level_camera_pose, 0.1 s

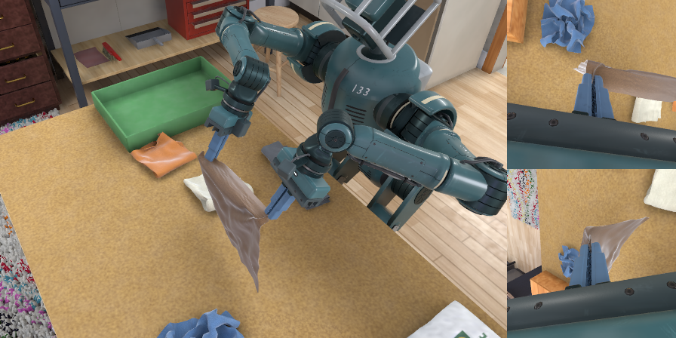R -89 717 804, -43 87 -24, 46 44 77, 3. L 43 696 615, -49 86 -13, -50 -15 86, 3. Base. Camera 999, 0 69 73, 100 -1 0
R478679451457587476546544577003 L511674404451586487450485586003 B500500500

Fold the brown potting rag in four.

R470684447457587476545544578004 L504678400451586486450486585004
